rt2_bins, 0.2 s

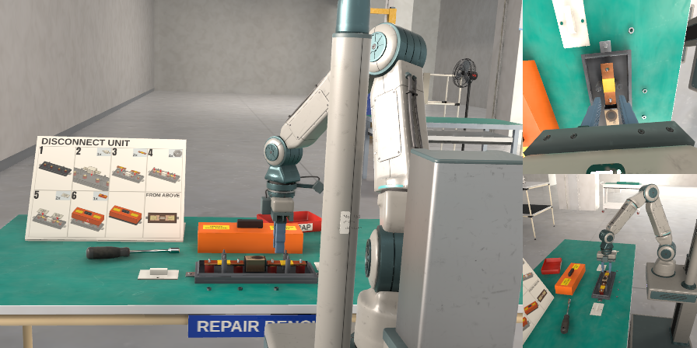R 436 157 925, 0 0 -100, -100 3 0, 32. Base. Camera -860 358 1339, 98 -12 -18, -11 -99 4

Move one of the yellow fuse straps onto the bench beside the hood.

0 128 127 117 128 128 129 181 128 128 128
